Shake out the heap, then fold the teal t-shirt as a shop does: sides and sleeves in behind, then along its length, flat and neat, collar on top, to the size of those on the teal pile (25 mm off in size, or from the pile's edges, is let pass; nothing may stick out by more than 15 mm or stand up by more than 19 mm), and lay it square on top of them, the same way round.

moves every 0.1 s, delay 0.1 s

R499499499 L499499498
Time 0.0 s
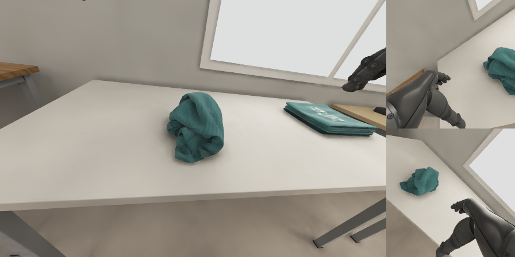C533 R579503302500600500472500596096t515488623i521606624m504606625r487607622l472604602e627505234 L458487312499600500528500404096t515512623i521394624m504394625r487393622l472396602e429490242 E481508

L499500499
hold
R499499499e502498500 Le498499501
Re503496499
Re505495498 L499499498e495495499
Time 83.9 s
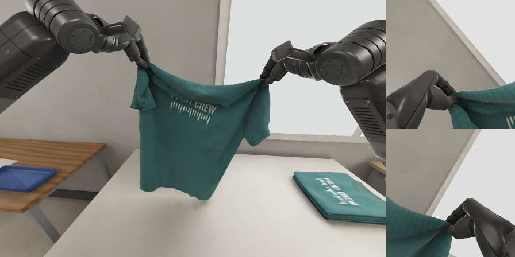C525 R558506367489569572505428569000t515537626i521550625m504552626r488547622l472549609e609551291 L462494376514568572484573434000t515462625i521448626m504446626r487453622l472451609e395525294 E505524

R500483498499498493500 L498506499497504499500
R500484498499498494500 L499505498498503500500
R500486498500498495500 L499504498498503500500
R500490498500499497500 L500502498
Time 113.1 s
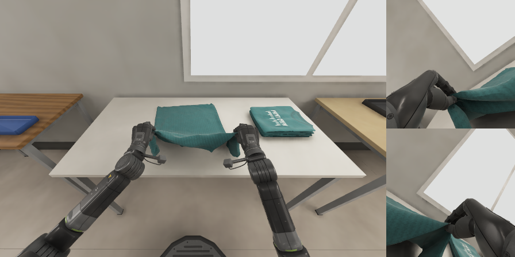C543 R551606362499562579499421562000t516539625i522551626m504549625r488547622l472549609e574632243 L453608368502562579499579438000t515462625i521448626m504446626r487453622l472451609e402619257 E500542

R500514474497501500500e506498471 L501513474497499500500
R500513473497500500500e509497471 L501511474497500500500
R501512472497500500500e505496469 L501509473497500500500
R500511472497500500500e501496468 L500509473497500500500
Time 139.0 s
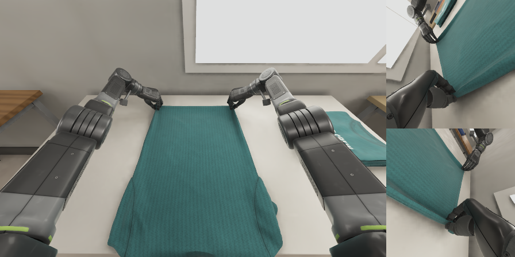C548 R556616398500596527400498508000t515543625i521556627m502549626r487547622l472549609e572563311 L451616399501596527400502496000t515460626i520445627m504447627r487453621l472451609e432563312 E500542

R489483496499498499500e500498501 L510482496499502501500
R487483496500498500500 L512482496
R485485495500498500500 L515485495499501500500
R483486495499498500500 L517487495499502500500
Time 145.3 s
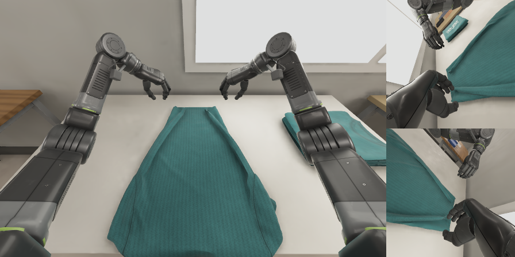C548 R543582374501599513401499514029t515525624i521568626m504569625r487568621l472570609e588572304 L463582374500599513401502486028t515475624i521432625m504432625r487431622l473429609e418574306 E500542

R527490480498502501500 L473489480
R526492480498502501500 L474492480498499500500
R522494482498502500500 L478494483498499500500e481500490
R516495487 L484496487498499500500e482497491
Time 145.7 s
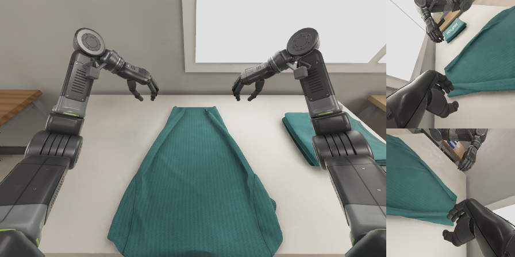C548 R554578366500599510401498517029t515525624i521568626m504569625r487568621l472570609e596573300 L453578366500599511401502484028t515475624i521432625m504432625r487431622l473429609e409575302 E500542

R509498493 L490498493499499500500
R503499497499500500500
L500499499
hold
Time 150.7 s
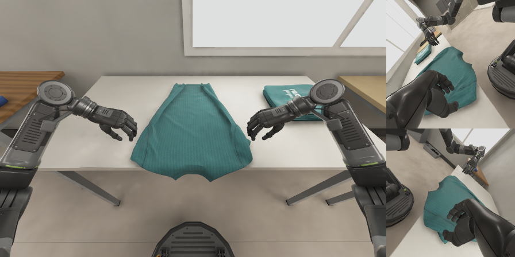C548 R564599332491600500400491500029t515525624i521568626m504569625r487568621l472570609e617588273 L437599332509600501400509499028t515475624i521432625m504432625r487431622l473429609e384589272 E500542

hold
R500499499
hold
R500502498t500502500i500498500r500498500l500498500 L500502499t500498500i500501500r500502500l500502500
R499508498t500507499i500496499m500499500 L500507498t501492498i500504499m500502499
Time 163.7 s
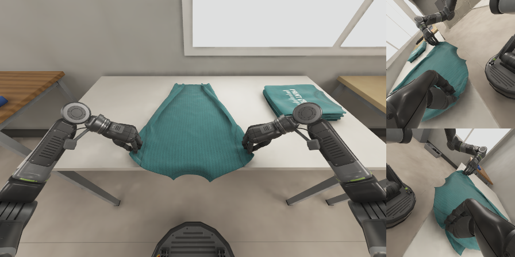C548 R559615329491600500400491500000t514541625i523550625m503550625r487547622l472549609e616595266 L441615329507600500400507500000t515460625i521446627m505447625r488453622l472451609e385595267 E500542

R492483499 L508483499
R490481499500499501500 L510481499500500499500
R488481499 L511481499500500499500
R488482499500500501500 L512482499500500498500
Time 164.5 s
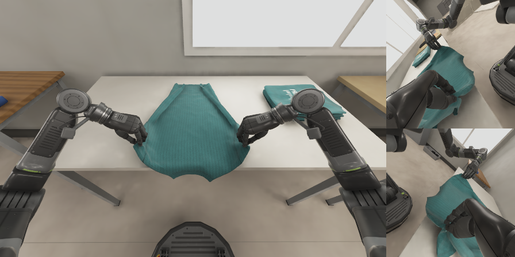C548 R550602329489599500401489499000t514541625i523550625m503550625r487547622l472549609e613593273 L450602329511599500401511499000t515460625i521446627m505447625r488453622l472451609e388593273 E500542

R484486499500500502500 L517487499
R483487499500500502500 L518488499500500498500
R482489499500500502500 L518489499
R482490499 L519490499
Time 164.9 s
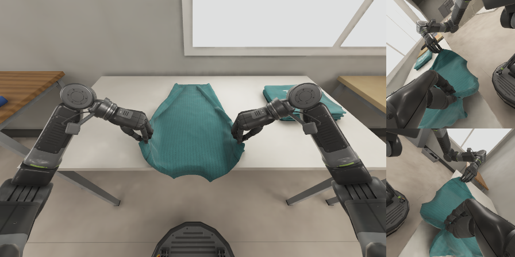C548 R544598329487599500401487500000t514541625i523550625m503550625r487547622l472549609e610592278 L455597329513599500401513499000t515460625i521446627m505447625r488453622l472451609e391593277 E500542

R481492498 L519492499
R480493498 L520493499
R480494499 L520494499
R484495499 L517495499
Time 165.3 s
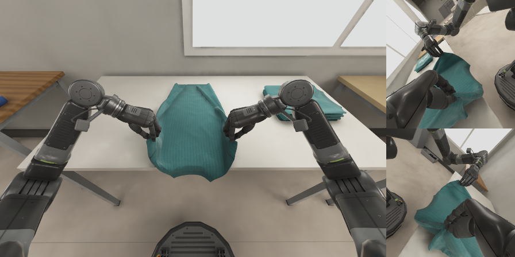C548 R536594328486599500401486499000t514541625i523550625m503550625r487547622l472549609e606592282 L464594329514599500401514499000t515460625i521446627m505447625r488453622l472451609e395593282 E500542

R488497499 L512497499
R493498499 L507498499
hold
hold
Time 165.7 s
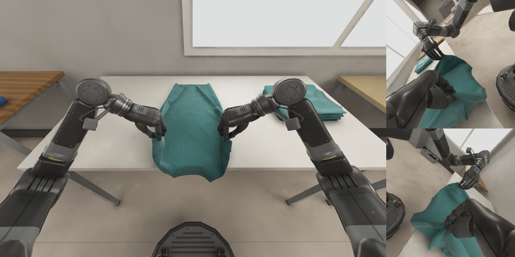C548 R531593328486599500401486499000t514541624i523550625m503550625r487547622l472549609e603593285 L469593329514599500401514499000t515460625i521446627m505447625r488453622l472451609e398593284 E500542

hold
hold
hold
hold
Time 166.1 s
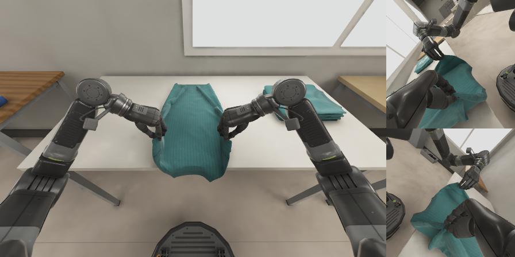C548 R531593328486599500401486499000t514541624i523550625m503550625r487547622l472549609e603593285 L469593329514599500401514499000t515460625i521446627m505447625r488453622l472451609e398593284 E500542

hold
hold
hold
hold
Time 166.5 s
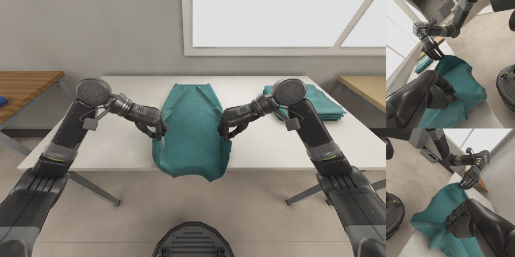C548 R531594328486599500401486499000t514541624i523550625m503550625r487547622l472549609e603593285 L469593329514599500401514499000t515460625i521446627m505447625r488453622l472451609e398593284 E500542

hold
hold
hold
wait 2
R496501499 L504501499
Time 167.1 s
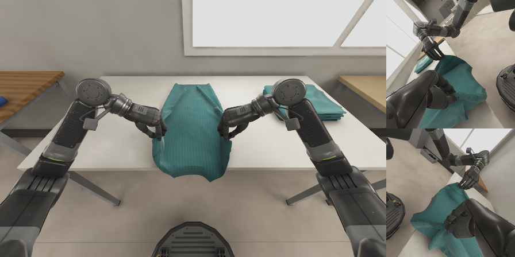C548 R531594328486599500401486499000t514541625i523550625m503550625r487547622l472549609e603593285 L469593329514599500401514499000t515460625i521446627m505447625r488453622l472451609e398593284 E500542

R492503498 L508503499
R487506498500500501500 L513506498500500499500
R484509498 L516509498
R482511498500500501500 L518511498501500499500
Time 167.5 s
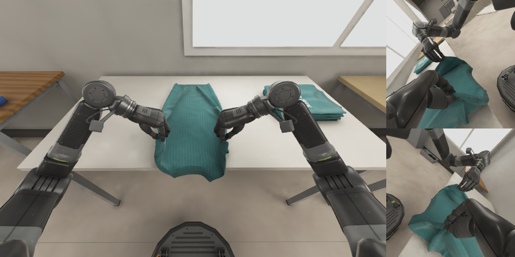C548 R528595328486599500401486499000t514541625i523550625m503550625r487547622l472549609e602594285 L471595329514599500401514499000t515460625i521446627m505447625r488453622l472451609e399594285 E500542

R483512498501500501500 L517513498501500499500
R484514497 L516514498
R486516497500500501500 L515515498500500499500
R487516498500500502500 L513516498500500499500
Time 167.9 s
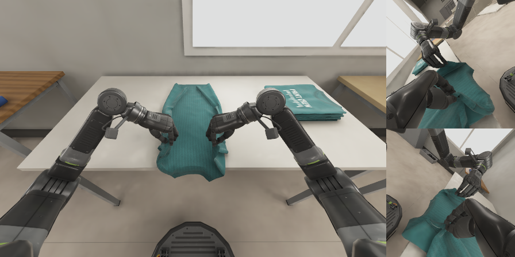C548 R521601328485599500401485499000t514541624i523550625m503550625r487547622l472549609e599597285 L479601328515599500401515500000t515460625i521446627m505447625r488453622l472451609e402598284 E500542

R488517498 L512517498
R489518498 L510518497500500499500
R491518497 L509519497
R493519497 L507519498
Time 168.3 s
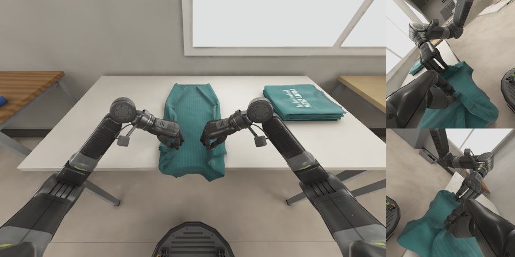C548 R516608327483599500401483499000t514541624i523550625m503550625r487547622l472549609e596601283 L483608328517599500401517500000t515460625i521446627m505447625r488453622l472451609e405601283 E500542

R494519497 L507519498
R496516498 L505516498
R497512498 L503512498
R499506499 L500506499
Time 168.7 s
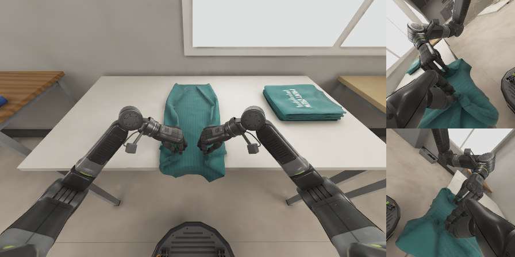C548 R514615327483599500401483499000t514541624i523550625m503550625r487547622l472549609e595604281 L486615327517599500401517500000t515460625i521446627m505447625r488453622l472451609e406605280 E500542

hold
hold
R500499499 L500499499
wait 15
Rt506533483i496481491m502491495 Lt504465482i499521490m500509495r499499500l500499500
Rt504520491i497491496m501498498r500506500l499506501 Lt502478490i499512495m500503498r499494500l499494501
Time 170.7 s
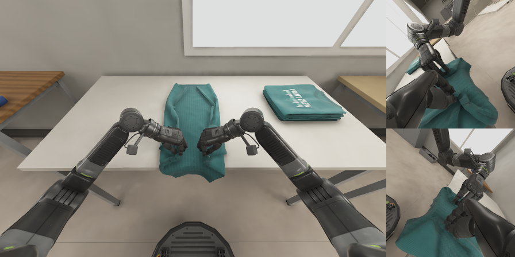C548 R514617327483599500401483499000t514541624i523550625m503550625r487547622l472549609e595605280 L486617327517599500401517500000t515460625i521446627m505447625r488453622l472451609e406605280 E500542

Rt502500498i498506500m500509500r500512500l499511501 Lt500499497i500498498m500493499r499483502l499485501
Rt501488500i499514501m499511500r500516501l500517500 Lt500511499i501488500m500488500r500483500l500487500
Rt502485500i500515500m500514500r501510500l500511500 Lt500513500i501487500m500488501r501489499l501488499
Rt502485501i500513499m500509500r500508500l501506499 Lt500514501i501490500r501495498
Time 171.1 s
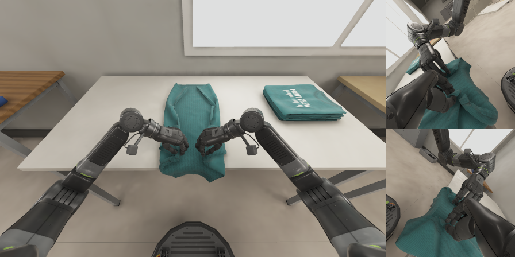C548 R514617327483599500401483499008t514536624i521559626m504560625r487561622l471562610e595605280 L486617327517599500401517500011t515464624i520439626m504438625r487437623l472438610e406605280 E500542

Rt500494500i500505499m500504500l501504500 Lt500505500i500498499m500498500l501495500
Rt500499500i500500499 Lt500501500i500502499
Rt500502500i500498500 Li500502500l500499500
Lt500499500
hold
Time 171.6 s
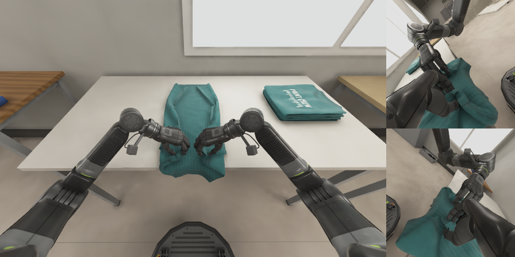C548 R514617327483599500401483499023t515528624i521566625m504566625r487566622l472568610e595605280 L486617327517599500401517500023t515472624i521435625m504434625r488434621l472432609e406605280 E500542

hold
R500492499 L500492499
R500484499 L500484499
R500475500500501500500 L500475500
R501470500500501499500 L499469500500499501500
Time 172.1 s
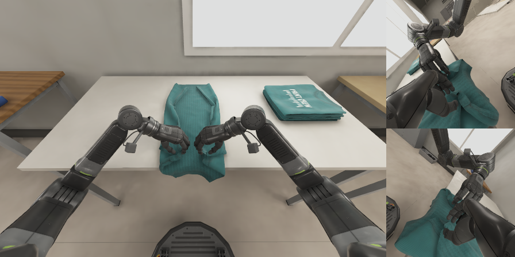C548 R514614327483599500401483499022t515528624i521565625m504566625r487566622l472568610e595604281 L486614327517599500401517500023t515472624i521435625m504434625r488434621l472432609e406604281 E500542

R505466503500502498500 L496466503500498502500
R510466506500503497500 L491467506500496503500
R514469510500504496500 L486470510500496504500
R517473512500504496500 L483472512500496504500
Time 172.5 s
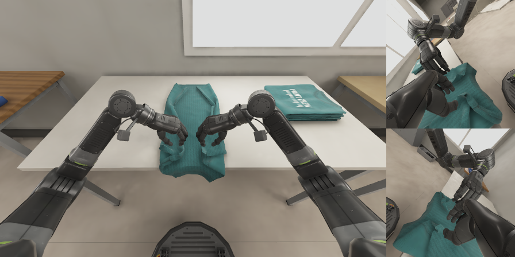C548 R517601328486599501401486503022t515528624i521565625m504566625r487566622l472568610e595598287 L483601329514599501401514496023t515472624i521435625m504434625r488434621l472432609e406599286 E500542

R519476515500505496500 L481475514500496504500
R521479516500505496500 L479479515500495504500
R523481518500506497500 L477481517500494503500
R524483518501507497500 L476483518501493502500
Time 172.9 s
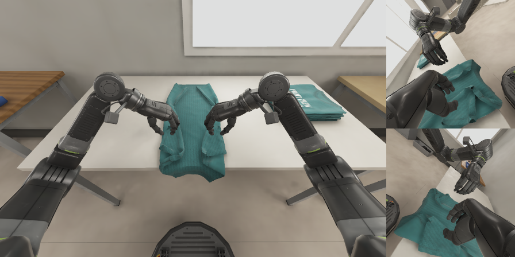C548 R523592334491600501401491509022t515528624i521565625m504566625r487566622l472568610e597591291 L477592334509600501401509491023t515472624i521435625m504434625r488434621l472432609e404591291 E500542

R524485519501507498500 L476485518501493502500
R524486520501507498500 L475487518501493503500
R525488521501507498500 L475487519501493503500
R525489521501507497500 L475489520501493502500
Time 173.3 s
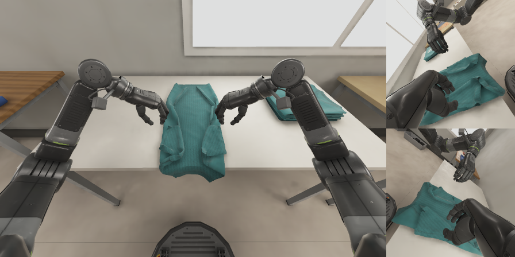C548 R534586343494600503402494519022t515528624i521565625m504566625r487566622l472568610e600585292 L465586343505600503402506480023t515472624i521435625m504434625r488434621l472432609e401586292 E500542

R524491521501507498500 L475491521501493502500
R525492522501506498500 L474493521501494502500
R525494522501506498500 L474494521501494502500
R525496521501506498500 L475495520501494502500
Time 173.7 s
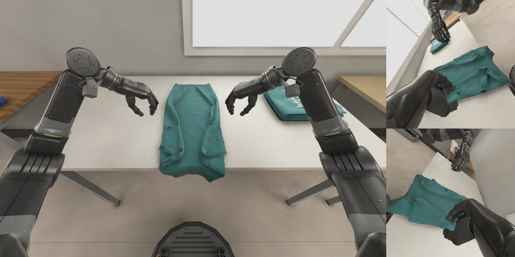C548 R543583351497600504404496527022t515528624i521565625m504566625r487566622l472568610e602581293 L456583350503600504404504472023t515472624i521435625m504434625r488434621l472432609e399581293 E500542

R520497517501505498500 L480496516501495502500
R515498513 L485498512501497501500
R508499506501502499500 L492499506501498501500
hold
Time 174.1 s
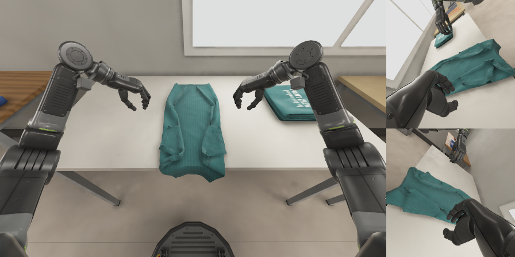C548 R552582359500600505406498533022t515528624i521565625m504566625r487566622l472568610e603577294 L447582358500600505406502466023t515472624i521435625m504434625r488434621l472432609e397578293 E500542

R500498499
hold
L500499499
hold
R498499498t500496500i500504500m500503500r500503500l500503500
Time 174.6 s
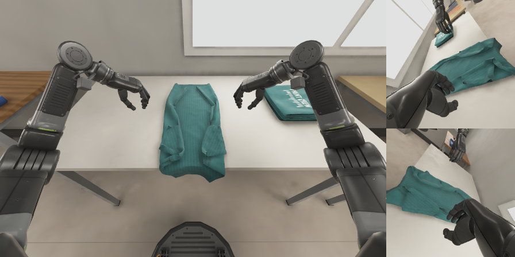C548 R552582359500600505406498534022t515528624i521565625m504566625r487566622l472568610e603577294 L447582358500600505406502465023t515472624i521435625m504434625r488434621l472432609e397578293 E500542

R492499494500501500500t500491500i500509500m500509500r500509500l500509500
R483500490500504500500t500486500i500514500m500514500r500511500l500514500
R472500484500507500500t500483500i500517500m500516500r500517500l500517500
R463501479499509500500t500484500i500516500m500516500r500516500l500514499
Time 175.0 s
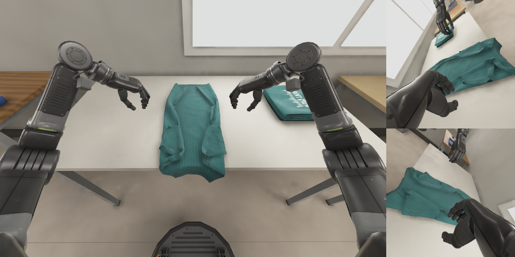C548 R549582357500600505407498536039t515520624i521574625m504574625r487574622l472577610e603578294 L447582358500600505406502465023t515472624i521435625m504434625r488434621l472432609e397578293 E500542

R459502476499509501500m500510500
R458502476499510501500l500503499
R459504476499510500500i500501500
R459505476499511500500
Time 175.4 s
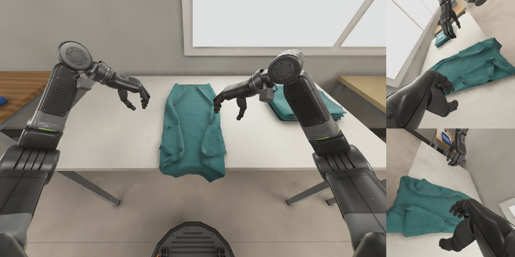C548 R532584348500600504413498549070t515505624i521589625m504589625r487589622l472590609e600582294 L447582358500600505406502465023t515472624i521435625m504434625r488434621l472432609e397578293 E500542

R460507475499511501500
R460507475499511501500
R461508475499511500500
R460510475499511500500
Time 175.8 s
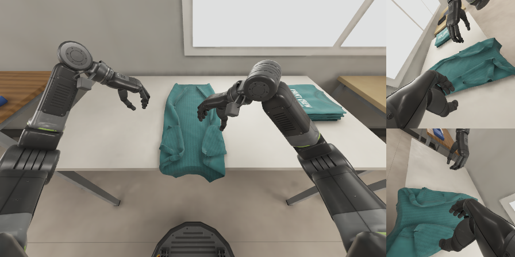C548 R516587338501600502422499562070t515504624i521589625m504589625r487590622l472590609e593585297 L447582358500600505406502465023t515472624i521435625m504434625r488434621l472432609e397578293 E500542

R461511475499511501500
R461512475499512501500
R462513475499512500500
R463515475499512500500
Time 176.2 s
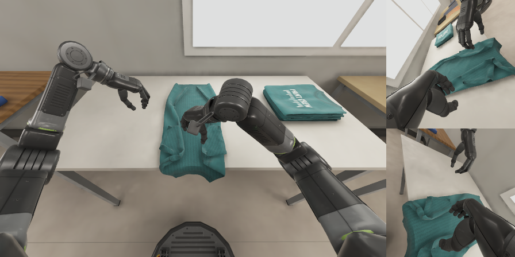C548 R500592329500600501433500574070t515504624i521589625m504589625r487590622l472590609e581589300 L447582358500600505406502465023t515472624i521435625m504434625r488434621l472432609e398578293 E500542

R465518476500512501500e470505504
R468521478500512501500e478497506
R476520482500510500500e486491507
R484517487500507500500e491491506
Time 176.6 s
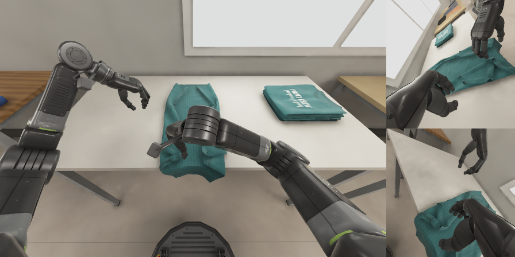C548 R486600320500600500446500584070t515504624i521589625m504589625r487590622l472590609e569590303 L447582358500600505406502465023t515472624i521435625m504434625r488434621l472432609e398578293 E500542

R492509493e496495503
Re499498501
hold
hold
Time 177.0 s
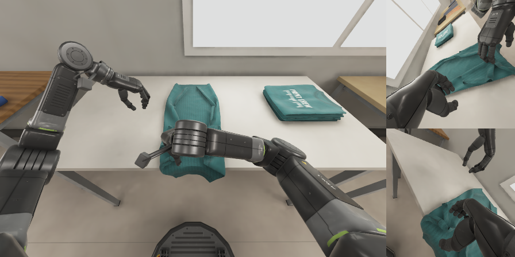C548 R483603318500600500450500586070t515504624i521589625m504589625r487590622l472590609e567588304 L447582359500600505406502465023t515472624i521435625m504434625r488434621l472432609e398578293 E500542

hold
hold
hold
R502499499
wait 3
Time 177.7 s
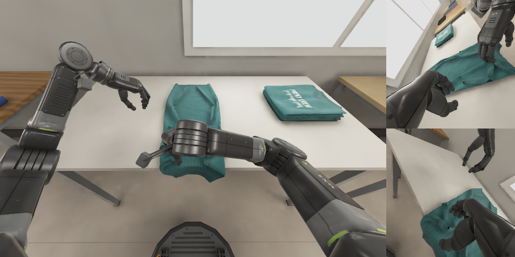C548 R483603318500600500449500586070t515504624i521589625m504589625r487590622l472590609e567588304 L447582359500600505406502465023t515472624i521435625m504434625r488434621l472432609e398578293 E500542

R501503500e502498501
R501508500e505497501
R501514500e508496501
R501518499e508500498
R502521500
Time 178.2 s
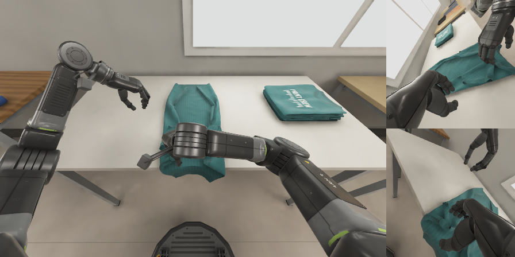C548 R483606318500600500449500586070t515504624i521589625m504589625r487590622l472590609e569587304 L447582358500600505406502465023t515472624i521435625m504434625r488434621l472432609e398578293 E500542

R501522500
R501518500
R501513499
R502506497
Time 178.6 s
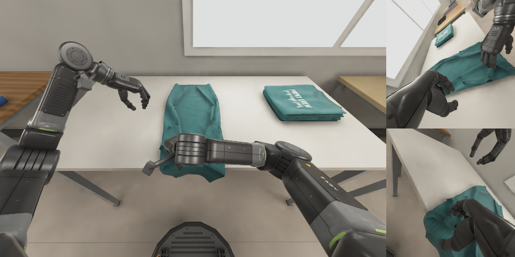C548 R483615318500600500449500586070t515504624i521589625m504589625r487590622l472590609e571590302 L447582359500600505406502465023t515472624i521435625m504434625r488434621l472432609e398578293 E500542

R503502494
R504501490
R505501488
R505501486
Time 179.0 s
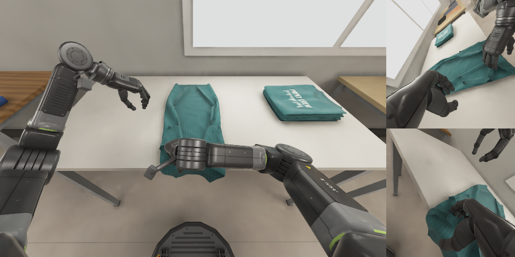C548 R484617317500600500449500586070t515504624i521589625m504589625r487590622l472590609e572592301 L447582359500600505406502465023t515472624i521435625m504434625r488434621l472432609e398578293 E500542

R505501486
R505500486
R505500486
R505500486
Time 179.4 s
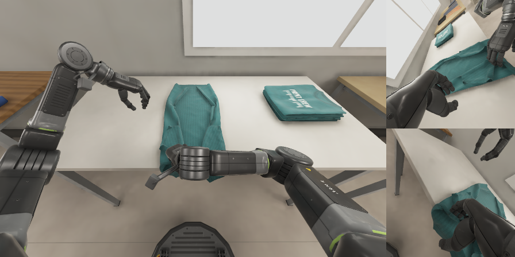C548 R486618311500600500449500586070t515504624i521589625m504589625r487590622l472590609e573593300 L447582359500600505406502465023t515472624i521435625m504434625r488434621l472432609e398578293 E500542

R505500486
R505499486
R505499486e501500500
R506500486
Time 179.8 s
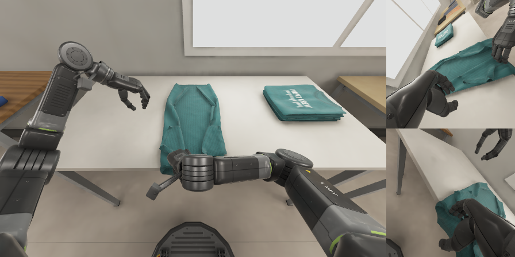C548 R487618306500600500449500586070t515504624i521589625m504589625r487590622l472590609e574595299 L447582359500600505406502465023t515472624i521435625m504434625r488434621l472432609e398578293 E500542

R506500487
R504499489
R503498491
R502493494
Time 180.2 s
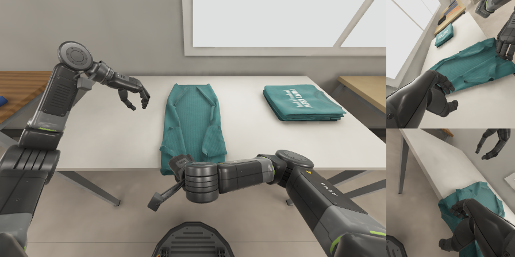C548 R489618301500600500449500586070t515504624i521590625m504589625r487590622l472590609e574595299 L447582359500600505406502465023t515472624i521435625m504434625r488434621l472432609e398578293 E500542

R503487497
R504479499
R507474501500499500500
R510472504500497500500e506482509
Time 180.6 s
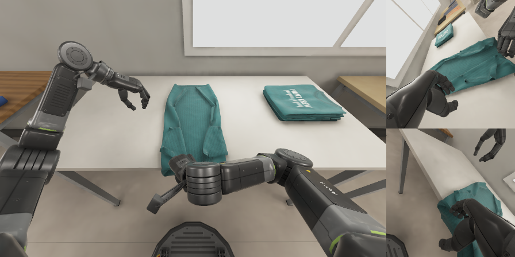C548 R490615300500600500449500586070t515504624i521589625m504589625r487590622l472590609e573594300 L447582359500600505406502465023t515472624i521435625m504434625r488434621l472432609e398578293 E500542

R514473508500495500500e516475510
R516477512500494500500e525470508
R517480514500495500500e527475503
R515485513500496500500e523484499
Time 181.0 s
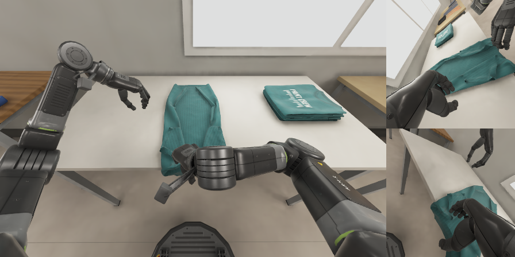C548 R495604303500600500445500583070t515504624i521589625m504589625r487590622l472590609e579585303 L447582359500600505406502465023t515472624i521435625m504434625r488434621l472432609e398578293 E500542

R512490510500497500500
R507495506
R503497502
hold
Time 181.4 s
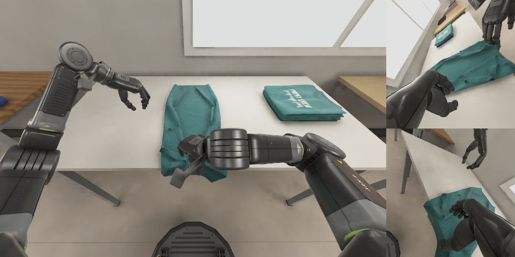C548 R499600308500600500441500581070t515504624i521589625m504589625r487590622l472590609e586581303 L447582359500600505406502465023t515472624i521435625m504434625r488434621l472432609e398578293 E500542

hold
hold
R508498503500497500500t500504500i500497500m500497500r500498500l500498500 L504501497500501500500t500503500i500497500m500497500r500496500l500497500
R517496509500494500500t500509500i500491500m500492500r500492500l500493500 L507503494500502500500t500509500i500491500m500491500r500491500l500491500
R527494515500490500500t500503500i500497500m500495500r500494500l500495500 L511506490499503500500t500511500i500489500m500489500r500489500l500489500
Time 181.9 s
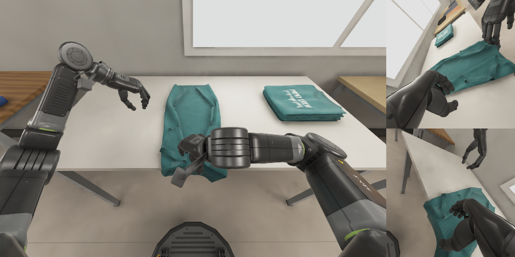C548 R500599308500600500440500580069t515505624i521589625m504589625r487589622l472589609e587580302 L448583358500600505406502465023t515472624i521434625m504434625r488434621l472432609e398578293 E500542

R533492519500486500500t500510500i500495500r500494500l500496499 L514507487499503500500m500492500
R535493521500484501500t500501500m500498500r500498500l500502499 L515509486499503500500
R533494522500484501500t500504500i500495500m500495500r500495500l500496500 L515510486499504500500
R529496523500484500500t500503500i500495500 L515510486499504500500
